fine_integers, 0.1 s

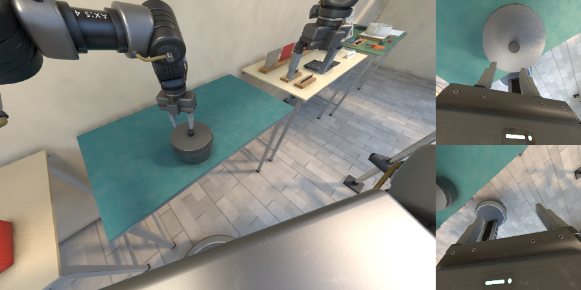R 493 -431 348, 0 0 -100, 0 -100 0, 110. L 536 -17 199, 0 0 -100, -41 -91 0, 50. Base. Camera 123 -23 559, 61 -18 -77, -29 -96 0
49267,-43105,34755,-31398,-1,3,11000,53593,-1713,19895,30668,-6641,44,4974,0,0,0

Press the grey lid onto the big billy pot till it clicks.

49307,-43026,34773,-31413,5,-3,11000,50985,615,21768,30655,-6647,-28,4974,5,-1,1
